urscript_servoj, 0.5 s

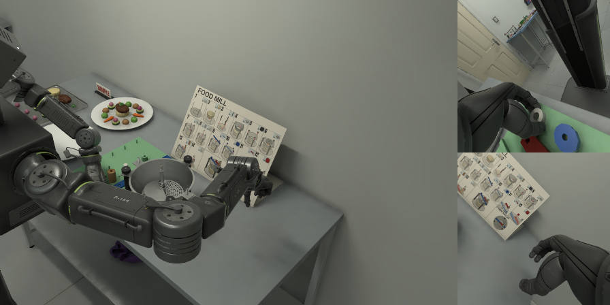R joints 113 78 -122 99 81 -44 20, 534 -419 212, 0 0 -100, 100 9 0, 40, tips 13 13 104, 20 65 105, 5 66 105, -8 34 55, -18 33 50. L joints 74 46 -114 111 104 -42 -72, 326 101 21, 0 0 -100, 50 86 0, 21, tips 12 -21 105, 20 -53 106, 6 -55 105, -8 -34 54, -18 -33 49. Torso joints 841. Base. Camera -224 -929 1063, 62 50 -60, 66 -75 5
servoj([1.9733, 1.3688, -2.1355, 1.7294, 1.4146, -0.7686, 0.3483]) # right
rq_move(129) # right
set_thumb([0.013, 0.013, 0.104]) # right
set_index([0.020, 0.065, 0.105]) # right
set_middle([0.005, 0.066, 0.105]) # right
set_ring([-0.008, 0.034, 0.055]) # right
set_little([-0.018, 0.033, 0.050]) # right
servoj([1.2917, 0.8053, -1.9942, 1.9422, 1.8157, -0.7342, -1.2501]) # left
rq_move(190) # left
set_thumb([0.012, -0.021, 0.105]) # left
set_index([0.020, -0.053, 0.106]) # left
set_middle([0.006, -0.055, 0.105]) # left
set_ring([-0.008, -0.034, 0.054]) # left
set_little([-0.018, -0.033, 0.049]) # left
set_torso([0.841])
set_base([0.000, 0.000, 0.0000])

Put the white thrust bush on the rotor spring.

servoj([1.9724, 1.3693, -2.1361, 1.7298, 1.4136, -0.7671, 0.3487]) # right
rq_move(128) # right
set_ring([-0.008, 0.034, 0.056]) # right
servoj([1.3832, 0.8447, -1.9880, 2.0383, 1.8251, -0.7559, -1.1568]) # left
rq_move(239) # left
set_thumb([0.014, -0.035, 0.101]) # left
set_index([0.019, -0.046, 0.104]) # left
set_middle([0.005, -0.048, 0.103]) # left
set_ring([-0.008, -0.034, 0.051]) # left
set_little([-0.018, -0.033, 0.046]) # left
set_base([0.000, 0.000, 0.0002])
